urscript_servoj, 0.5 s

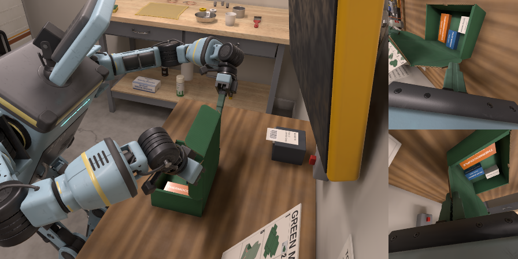R joints 137 42 -89 85 113 -69 -25, 620 -153 193, 25 53 -81, -92 38 -3, 2. L joints 125 41 -76 72 125 -83 33, 612 182 182, -1 -70 -72, 1 72 -70, 0. Torso joints 339. Base. Camera 773 -745 803, -21 77 -60, 96 28 3
servoj([2.3927, 0.7267, -1.5529, 1.4802, 1.9760, -1.2022, -0.4304]) # right
rq_move(251) # right
servoj([2.1869, 0.7194, -1.3211, 1.2504, 2.1775, -1.4458, 0.5754]) # left
rq_move(255) # left
set_torso([0.339])
set_base([0.000, 0.000, 0.0000])

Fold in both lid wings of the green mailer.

servoj([2.5471, 0.7414, -1.7148, 1.8222, 1.5513, -1.0788, 0.5589]) # right
rq_move(254) # right
servoj([2.1684, 0.7681, -1.3143, 1.4379, 2.1677, -1.3653, 0.6839]) # left
